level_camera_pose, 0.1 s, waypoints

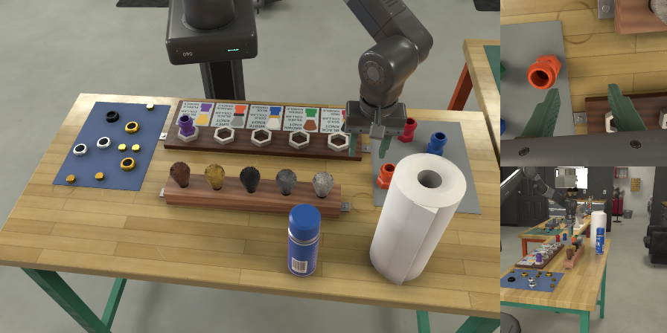R 205 699 608, 0 100 0, -99 0 13, 51. Camera 1566, -5 77 64, 100 6 0
R551675402500600500401500513051

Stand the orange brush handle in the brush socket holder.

R563675397499600500401500514051
